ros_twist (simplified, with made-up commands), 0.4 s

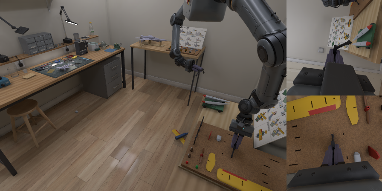R 171 -472 889, -15 -32 -94, -90 44 -1, 9. L 96 117 1035, 65 -76 0, 0 0 -100, 9. Base. Camera -252 -1047 1534, -6 84 -55, 100 8 1

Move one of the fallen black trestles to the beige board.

right_twist: {linear: {x: -0.002, y: 0.000, z: -0.016}, angular: {x: 0.00, y: 0.00, z: 0.00}}
right_gripper: {position: 0.022}
left_twist: {linear: {x: 0.000, y: 0.000, z: 0.000}, angular: {x: 0.00, y: 0.00, z: 0.00}}
left_gripper: {position: 0.000}
cmd_vel: {linear: {x: 0.000, y: 0.000}, angular: {z: 0.000}}
